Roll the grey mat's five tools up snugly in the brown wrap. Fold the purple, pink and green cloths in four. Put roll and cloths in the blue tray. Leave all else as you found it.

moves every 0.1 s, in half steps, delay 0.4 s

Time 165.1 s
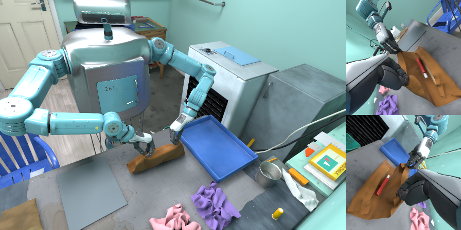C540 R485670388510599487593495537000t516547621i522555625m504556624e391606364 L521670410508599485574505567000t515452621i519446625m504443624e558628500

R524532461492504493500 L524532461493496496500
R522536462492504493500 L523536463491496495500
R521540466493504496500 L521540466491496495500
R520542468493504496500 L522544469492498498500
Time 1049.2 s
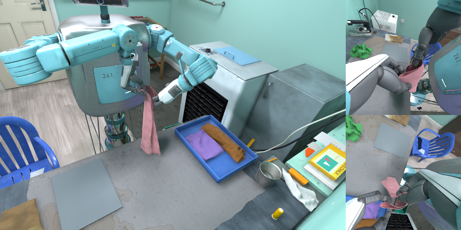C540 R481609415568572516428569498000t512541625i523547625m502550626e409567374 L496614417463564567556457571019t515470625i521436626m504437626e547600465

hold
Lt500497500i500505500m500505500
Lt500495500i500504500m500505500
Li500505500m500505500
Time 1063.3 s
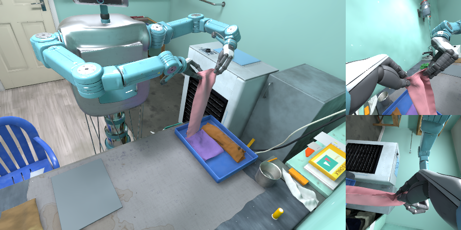C540 R540608455579560508506479598000t513540625i523548625m502549626e440587393 L560602459458583464487534593000t515462625i521450625m504452625e541577558

R512512479500504500500 L512516479
R514512476500504500500 L515516477
R514514476498504499500 L515518474
R515518474497506496500 L515518474
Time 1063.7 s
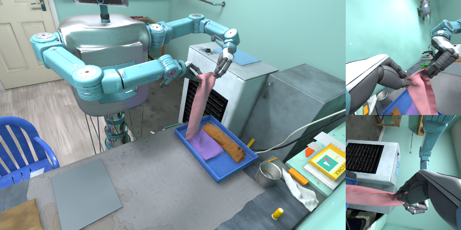C540 R541612453579560508506479598000t513540625i523548625m502549626e440590393 L561606458458583464487534593000t515462625i521450625m504452625e541578557

R516518472498508495500 L515518474
R517518470498510495500 L516520472
R516520472496510495500 L518522471
R517522473496510495500 L518524471
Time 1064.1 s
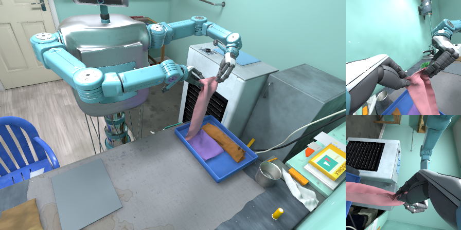C540 R543614449580560506508480598000t513540625i523548625m502549626e440592393 L564609453458583464487534593000t515462625i521450625m504452625e545579553

R518522471497512496500 L516524472
R517522470497512496500e498500499 L516524472
R516524472495512497500 L516524472
R514522476497512498500 L514522476
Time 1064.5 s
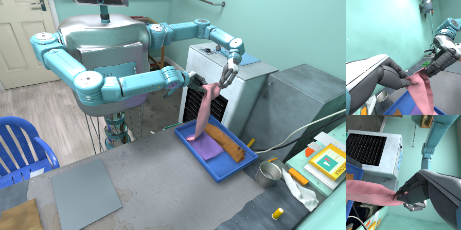C540 R547618442582557500514481597000t513540625i523548625m502549626e440595393 L567614447458583464487534593000t515462625i521450625m504452625e549582548

R513518482497510498500 L511520481
R507510488 L506512490
hold
hold
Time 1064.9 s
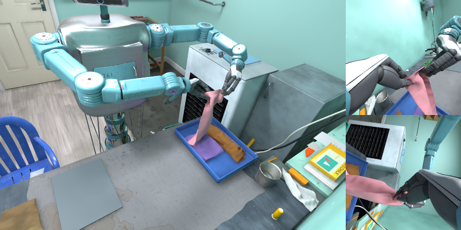C540 R551623436583555491521484596000t513540625i523548625m502549626e440596393 L570619441458583464487534593000t515462625i521450625m504452625e553585542

R500500500
L502500501
hold
hold
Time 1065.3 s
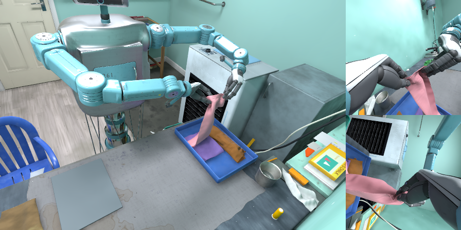C540 R552626433583554487525485596000t513540625i523548625m502549626e440596394 L572622439458583464487534593000t515462625i521450625m504452625e554586539

hold
hold
hold
R502504492501504498500 L504504489
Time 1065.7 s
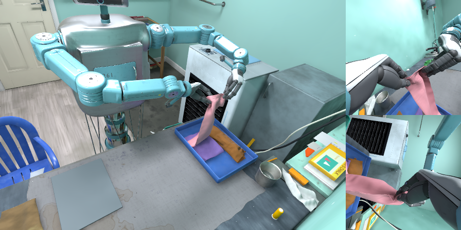C540 R552626433583554487525485596000t513540625i523548625m502549626e440596394 L572622439458583464487534593000t515462625i521450625m504452625e554586539

R507510483499508497500 L509508480
R510514478497508496500 L512510475
R511512481497508498500 L512510475
R509512480497508498500 L511510476
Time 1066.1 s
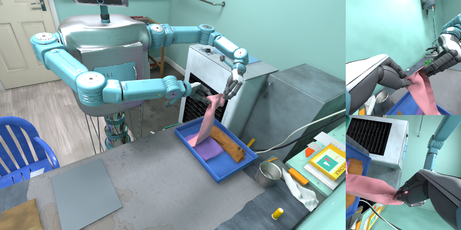C540 R552626433583554486526485595000t513540625i523548625m502549626e440596394 L572622439458583464487534593000t515462625i521450625m504452625e554586539

R509512480497508496500 L511510476
R509512480497508496500 L512510475
R512512479497508496500e502512505 L512510475
R512512479497508498500e499518506 L512510475
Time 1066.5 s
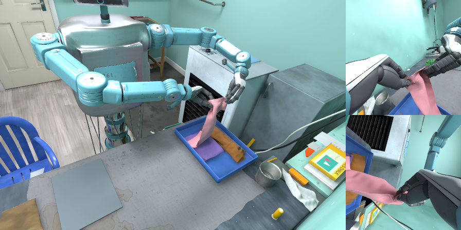C540 R554628429583552481531486594000t513540625i523548625m502549626e440596394 L574624433458583464487534593000t515462625i521450625m504452625e556588534

R509514480498508499500 L511510476
R509512480498508499500 L511510476
R509512484497506496500e502512505 L510510478
R506506490e500512504 L508506486
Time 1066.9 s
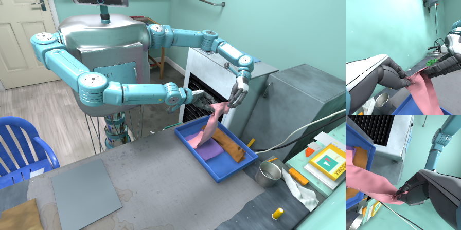C540 R556630425583550476535487593000t513541625i523548625m502549626e441597395 L576626429458583464487534593000t515462625i521450625m504452625e558590528

R502502497500502500500e499506502
hold
R500500500 L499500502
hold
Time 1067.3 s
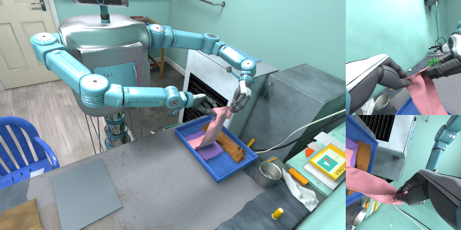C540 R558633420582548470540488591000t513541625i523548625m502549626e441600396 L579628423458583464487534593000t515462625i521450625m504452625e559593523

hold
hold
R501502498 L501502498
R505508491499504497500 L505508496
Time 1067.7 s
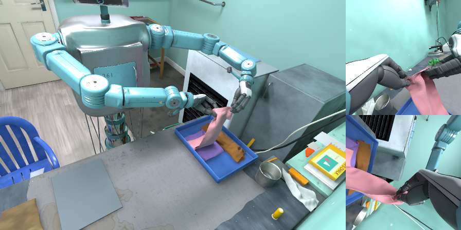C540 R558633420582549470541488591000t513541625i523548625m502549626e441600396 L579628423458583464487534593000t515462625i521450625m504452625e559593522

R511514485499508497500e503514511 L508516491
R514518483497510496500e505526516 L512522486
R516520484497510496500 L512522486
R516520484497510496500 L512522486
R515518481497512496500 L512522486
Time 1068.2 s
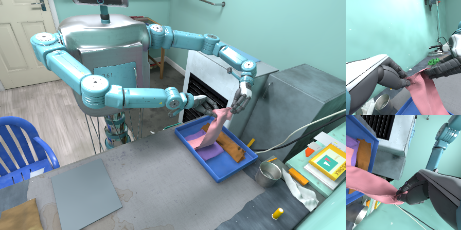C540 R559634420582548469542488590000t513541625i523548625m502549627e442601397 L579629423458583464487534593000t515462625i521450625m504452625e559593521

R515520481497512496500 L512524486
R515520481499510497500 L512522486
R515518481500510496500 L512522486
R514514483498510495500 L511518488e502504476
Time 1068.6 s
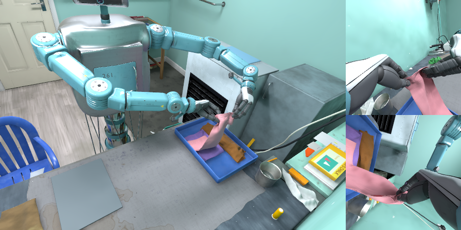C540 R562638416581545462547488587000t513541625i523548625m502549627e443605401 L582633420458583464487534593000t515462625i521450625m504452625e560596517

R509510489 L507512495
hold
hold
hold
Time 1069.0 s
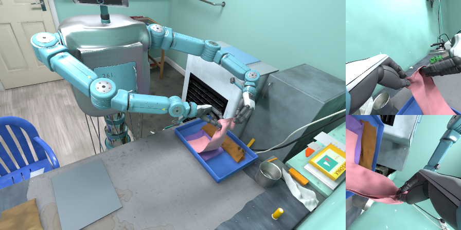C540 R565642411578543455554488583000t513541625i523548625m502549627e445608406 L584639416458583464487534593000t515462625i521450625m504452625e560598511

hold
R499506497 L500508500e499520497
R499522497e501518494 L501522498e495554497
R501540498e501534489 L502542501e493580496
R502552497e501548489 L502554501e492590493
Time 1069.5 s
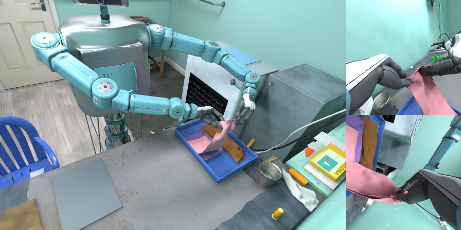C540 R566643411578542454556488582000t513541625i523548625m502549627e446609408 L585640416458583464487534593000t515462625i521450625m504452625e560598510

R502550497e500554491 L502552501e492584493
R499542497e500554488 L502542501e495574493
R498536499e499552486 L500536500e495568493
R499534497e497552485 L500532500e495568493
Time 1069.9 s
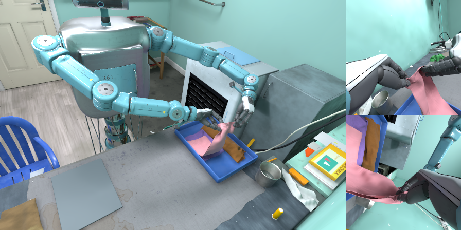C540 R566648411578542454556488582000t513541625i523548625m502549627e446613407 L585644416458583464487534593000t515462625i521450625m504452625e559608509

R499524497e497550480 L501522503e495566493
R498508499e497528485 Le495546493
Re499508493
hold
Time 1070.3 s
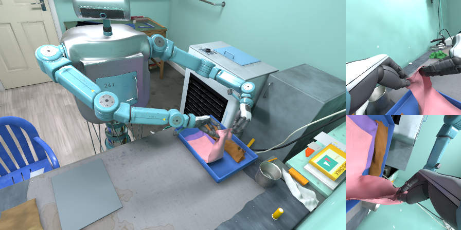C540 R566658411578542454556488582000t513541625i523548625m502549627e446624405 L585654416458583464487534593000t515462625i521450625m504452625e557625508

hold
hold
hold
hold
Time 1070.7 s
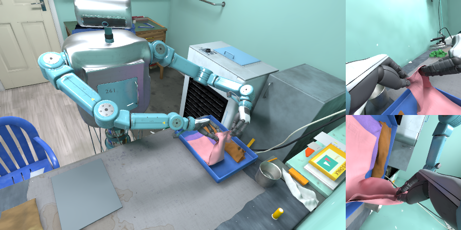C540 R566660410578542454556488582000t513541625i523548625m502550627e446630402 L585657416458583464487534593000t515462625i521450626m504452625e556634507

R497482501500500500500 L498482503
R498464503 L497464505
R496454507500498500500 L497454510
R494454510502496501500 L496454511
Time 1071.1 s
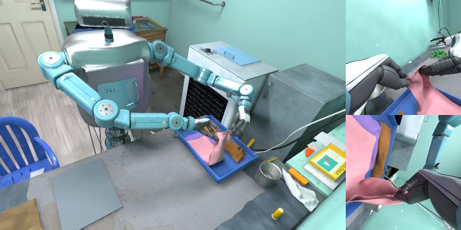C540 R566661411578542454556488582000t513541625i523548625m502550627e446630402 L585657416458583464487534593000t515462625i521450626m504452625e556634507

R493454512 L495454513
R492456514501496503500 L494456515
R491458516501494503500 L492458518
R491460520501494503500 L490458522
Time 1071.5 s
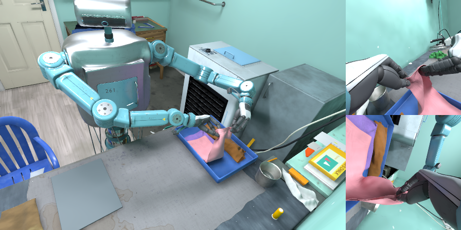C540 R566655412578542454555488583000t513541625i523548625m502550627e446628400 L585651417458583464487534593000t515462625i521450625m504452625e557632509

R489462524501492503500 L490460526
R487464527503492504500 L489464528
R487466527503490504500 L488466530
R489468528503490504500 L488468530
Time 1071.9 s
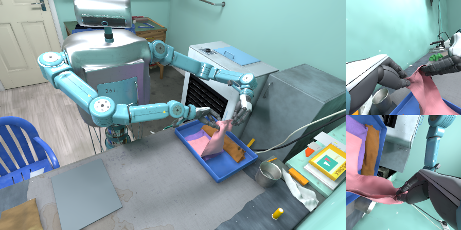C540 R565647414579544456553488584000t513541625i523548625m502550627e445622397 L584643420458583464487534593000t515462625i521450625m504452625e558629513

R489470528503492504500 L488468530
R489472528503492502500 L488468530
R490472526503492502500 L489470528
R491474525503492504500 L491472525
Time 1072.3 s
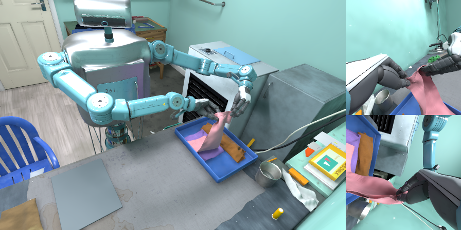C540 R562638420580546462548488587000t513541625i523548625m502549627e445616394 L581635426458583464487534593000t515462625i521450625m504452625e558625519

R492474526503492504500 L492474526
R492476526503492502500e501472498 L492476526
R491474525502494501500e501464498 L491476527
R491476525502494501500 L491476527
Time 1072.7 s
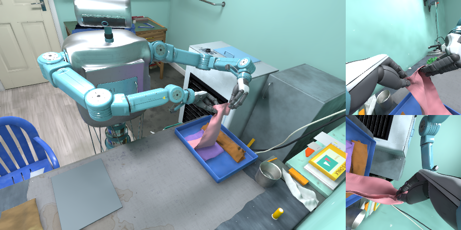C540 R560632426581549468543488590000t513541625i523548625m502549627e445611393 L579628432458583463487534593000t515462625i521450625m504452625e558621526

R491478525503492504500 L492476526
R492480523503492504500 L492478523e494486519
R497486514502496501500 L494486515e495492513
R499494506
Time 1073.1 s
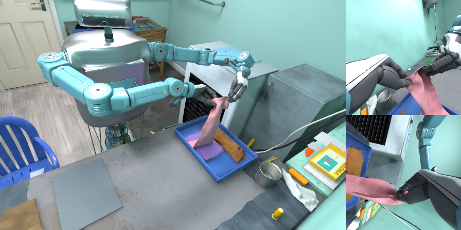C540 R558627432582551473538487592000t513541625i523548625m502549627e446605393 L577623438458583464487534593000t515462625i521450625m504452625e557616531

hold
hold
hold
hold
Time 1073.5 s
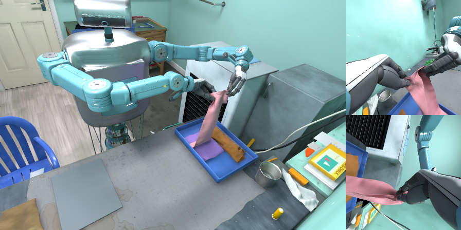C540 R557623437582553478534486593000t513541625i523548625m502549627e446601393 L576619442458583464487534593000t515462625i521450625m504452625e555612536

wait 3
R504512493498504499500 L504512493
R509524484498508499500 L509524484
R511530481499510497500 L512530479
R510530478497510496500 L513530477
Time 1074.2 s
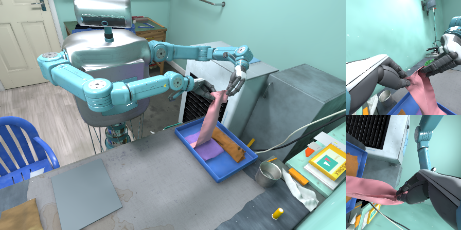C540 R557623437582552478534486593000t513541625i523548625m502549627e446601393 L576618442458583464487534593000t515462625i521450625m504452625e555612536

R510530478497510498500 L512532475
R511530476497510498500 L512532475
R514530476497510496500 L512530475
R512530475497510496500 L512530475
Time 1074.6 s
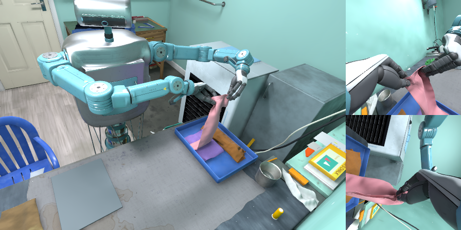C540 R558628433581551473539487591000t513541625i523548625m502549627e446604393 L577623439458583464487534593000t515462625i521450625m504452625e556612534

R512526475497510496500 L513528473
R513526473497510496500 L513526473
R515524474497508496500 L514524471
R514522471497508496500 L514524471
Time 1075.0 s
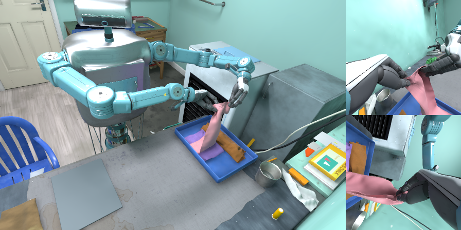C540 R561634428580549466545488588000t513541625i523548625m502549627e446610394 L580630434458583464487534593000t515462625i521450625m504452625e557618528

R515522469497508496500 L515524469
R515522469498508495500 L515524469
R514524471497508496500 L516524472
R513524473497506496500 L515526474
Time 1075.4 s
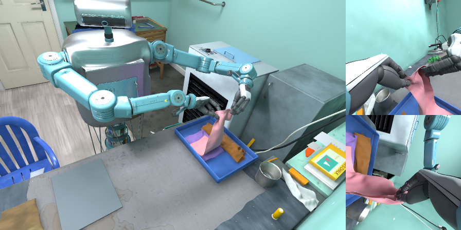C540 R563639423579547460550488586000t513541625i523548625m502549627e447616396 L582635428458583464487534593000t515462625i521450625m504452625e558623521

R510528474499506497500 L514528476
R509532475499506497500 L510530478
R506534481 L507534483
R505532487500504500500 L505534487
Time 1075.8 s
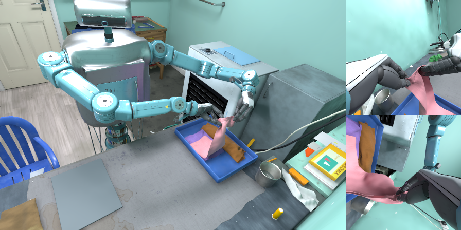C540 R567644416578543455555488583000t513541625i523548625m502549627e448619399 L586640421458583464487534593000t515462625i521450625m504452625e559627513

R502534492 L505534491
R500536491 L503536495
R499534493498502499500 L502536497
R500532496 L501532498
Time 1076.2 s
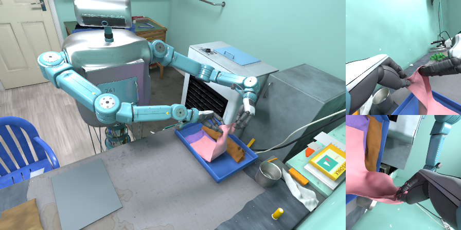C540 R568650412577542452557488581000t513541625i523548625m502550627e448623401 L587646417458583464487534593000t515462625i521450625m504452625e558630507

R499520497 L500520500
L502508501
hold
hold
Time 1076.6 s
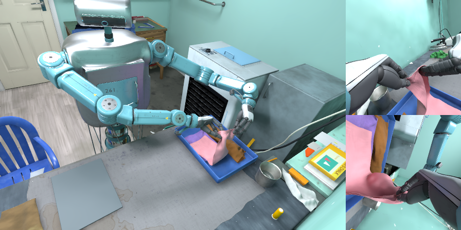C540 R569657410576542451558488580000t513541625i523548625m502550627e449626404 L588654415458583464487534593000t515462625i521450626m504452625e557632504

R496500503499498502500 L494498510
R492502507497494505500 L486498520498500499500
R490504510494494506500 L482496524e497498546
R487506511494492506500 L479496525498498499500
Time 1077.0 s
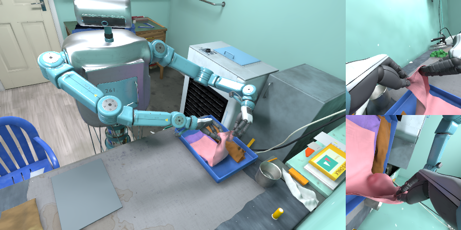C540 R569660410576542451558489580000t513541625i523548625m502550627e449627405 L588656415458583464487534593000t515462625i521450626m504452625e557633504

R487508511493492505500 L478498527497498498500
R487508511492492507500 L478498527497498498500
R486510513492492507500 L478500527497498498500
R485512514492490507500e497490489 L479502525497498498500
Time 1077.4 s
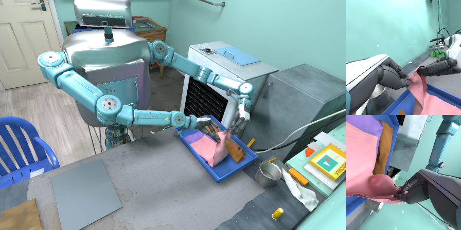C540 R567660411577543452556492582000t513541625i523548625m502549627e448626404 L585656418458583463487535593000t515462625i521450625m504452625e556634509

R485514514492490507500e496494491 L479506525495498497500
R486516513490490506500e498492492 L478512527495496497500
R486518513490490506500e498492495 L479518525494496499500
R486518513492490507500e498494495 L480522523492496498500
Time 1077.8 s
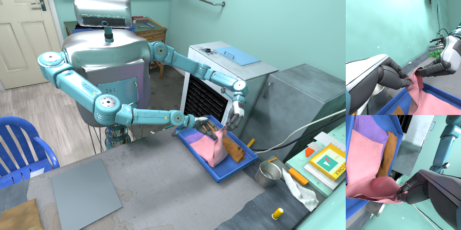C540 R565662414577544454551499586000t513541625i523548625m502549627e448623401 L581656423461583460486537592000t515462625i521450625m504452625e555633520

R486518513492490507500e499494497 L483522522492496498500
R489518512493490505500e499496497 L483524522495496497500
R489518512491492504500 L484526521495496497500
R489520512490492506500 L482528520495496497500
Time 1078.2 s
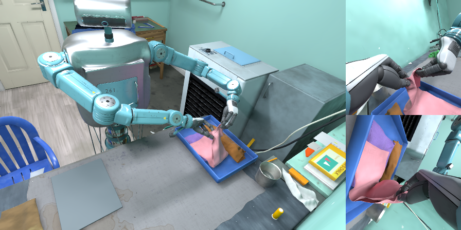C540 R561666417579544457544509590000t513541625i523548625m502549627e447622399 L576659429464582455484542590000t515462625i521450625m504452625e552633529

R488520509492492507500 L485524519495496497500
R490518510493492505500e502496501 L486524517495498497500
R491520508494492503500e499506502 L487526515495498497500
R492520507494492503500e499506502 L487526515495496497500
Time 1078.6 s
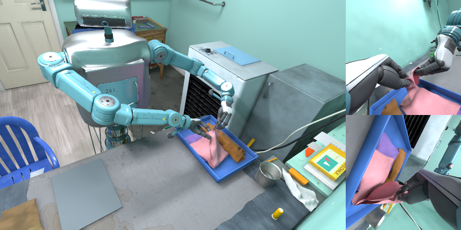C540 R559670420580544460537516591000t513541624i523548625m502550627e447621399 L572664433467580450482546587000t515462625i521450625m504452625e547635536

R493518505491492504500e501504503 L487524515497496498500
R492520507491492504500 L489526515497496498500
R492520507492494502500 L490526513497498498500
R493520505492494502500e498510503 L489528512497498498500e476516510
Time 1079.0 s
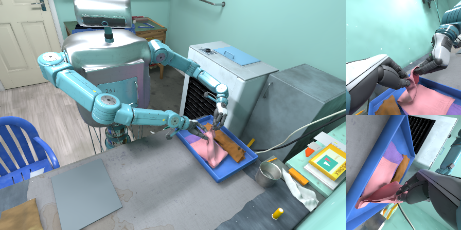C540 R557674422581545462531522593000t512541624i523548625m501550627e447621399 L570669437470579447481550585000t515462625i521450625m504452625e542640541

R493520505494494503500e498512503 L490528513497496498500
R495516504495494502500e498512503 L491524511497496498500
R497510501 L496514507
L498506503
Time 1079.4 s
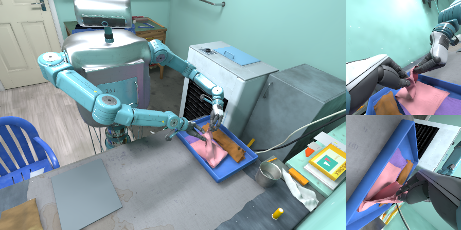C540 R555678424582544464525529592000t512541624i523548625m501550627e448622400 L567675439473578444479552583000t515462625i521450625m504452625e537644543

hold
hold
hold
R502490497503504499500 L505488496502498497500
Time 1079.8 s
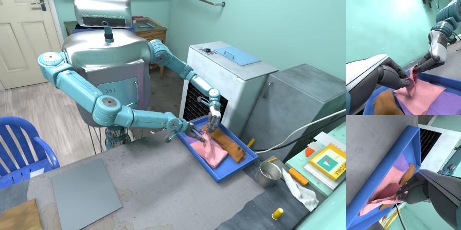C540 R554681425583544465521532592000t512541624i523548625m501550627e447624400 L566679441475577441478555581000t515462625i521450626m504452625e532647545

R506482494505506498500e496506495 L509476492504498493500
R508478491508508498500e493510496 L511470488507496492500
R508476491511508497500e493510496 L511468485506496494500
R509474492509508496500e493508496 L512468484506496494500
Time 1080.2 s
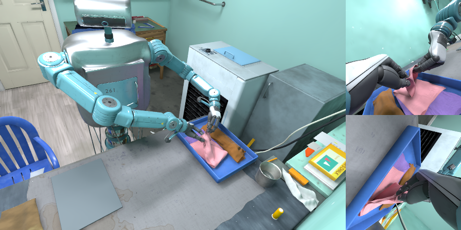C540 R554681425583544465522532592000t512541624i523548625m501550627e447624400 L566679441475577441478554581000t515462625i521450626m504452625e532647545

R509476492509508496500e495510497 L514468483505494491500
R510478490509510496500e496512500 L514468483504494493500
R510478490510510494500e496510500 L514470483504496493500
R510478490510508494500e497508501 L515472481506496494500
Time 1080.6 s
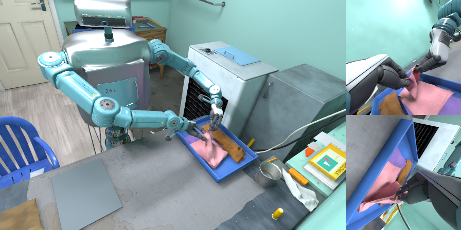C540 R555677424581545463526527592000t512541624i523548625m501550627e446625400 L568673439480580443479553582000t515462625i521450625m504452625e537641546

R510476490507508495500 L515472481506494494500
R510478490507508495500 L516472479504494493500
R510478490507508495500 L515474481503496495500
R510478490507508495500 L516472479505496496500
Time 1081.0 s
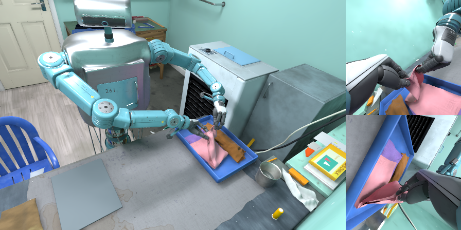C540 R558672421580545461534519592000t512541624i523548625m501550627e445627399 L572667435488583446478551583000t515462625i521450625m504452625e543633545

R510480490507506495500 L515474477505496496500
R513480489507506495500 L515476477503496495500
R513480489506508497500 L519476479502494497500
R513480489506508497500 L519478479504494497500
